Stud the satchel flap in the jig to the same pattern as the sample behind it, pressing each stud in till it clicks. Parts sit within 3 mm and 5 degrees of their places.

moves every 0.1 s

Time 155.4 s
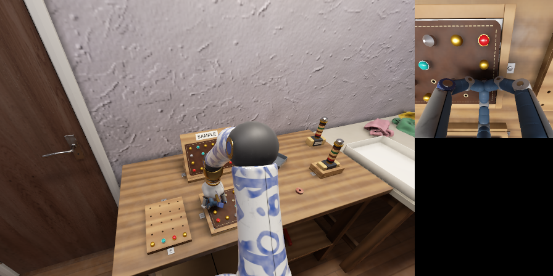C535 R504673376500600501402500522000t500493632i507505632m493505633e520553321

R500501500t500503499i496498498m504498498
R498491499t500500499i499500500m501500500
R492487491t500499499i501500499m499500499
R485487481t500493500i506503500m495503500
R478493473t500488501i510505500m490505500
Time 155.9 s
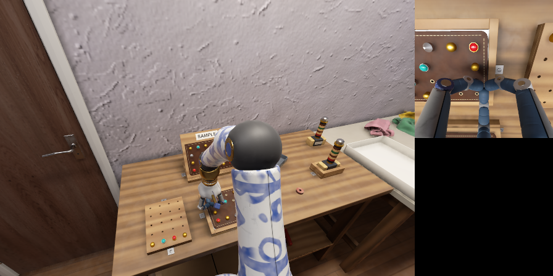C535 R501669371500600500402500522003t500491632i508505633m492505633e520549316

R473497468i509505500m491505500
R471498466t500493500
R470499465
R470501465
R472502466
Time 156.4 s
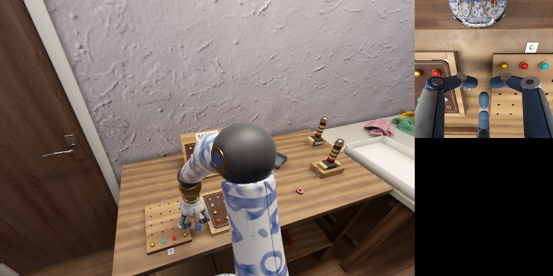C535 R485668352500600501402500522024t500479633i517510633m483510633e513545306

R476503472
R482504479
R490502488
hold
hold
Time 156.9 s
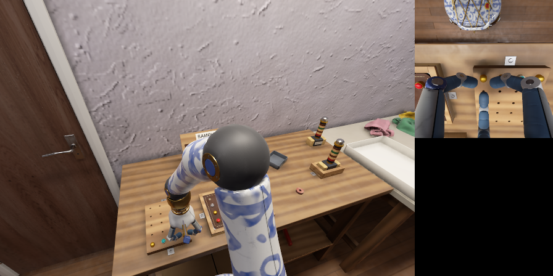C535 R477670343500600500402500522024t500479633i517510633m483510633e510544303

hold
R500510501
R501519501
R501518501
R500512500t500503500i498498500m503499500
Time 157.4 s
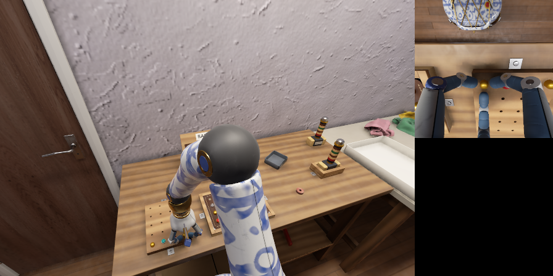C535 R477676343500600500402500522024t500479633i517510633m483510633e508546307

R500507499t500506500i496497500m504497500
R500503500i496497500m504497500
Rt500504500i495498500m504497500
Rt500504500i496498500m504498500
Rt500501500i500501500m500501500
